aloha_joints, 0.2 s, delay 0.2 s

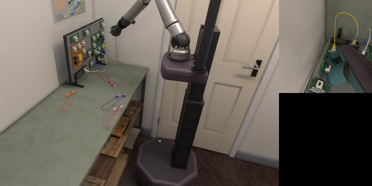R joints 34 42 -2 92 -141 8 -33, 599 -434 1187, 73 -68 0, 0 0 -100, 0, tips 15 36 123, 16 58 125, 6 45 63, -10 43 56, -22 42 51. Torso joints 865. Base. Camera 144 1252 1667, 9 -84 -53, -99 -15 7
[0.595, 0.724, -0.031, 1.609, -2.468, 0.146, -0.577, 0.00, 0.015, 0.036, 0.123, 0.016, 0.058, 0.125, 0.006, 0.045, 0.063, -0.010, 0.043, 0.056, -0.022, 0.042, 0.051, 0.865, 0.000, 0.000, 0.000]

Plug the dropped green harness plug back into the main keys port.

[0.481, 0.461, -0.247, 1.730, -2.409, -0.043, -0.621, 0.00, 0.019, 0.060, 0.115, 0.021, 0.032, 0.112, 0.006, 0.045, 0.063, -0.010, 0.043, 0.056, -0.021, 0.041, 0.052, 0.865, 0.000, 0.000, 0.000]
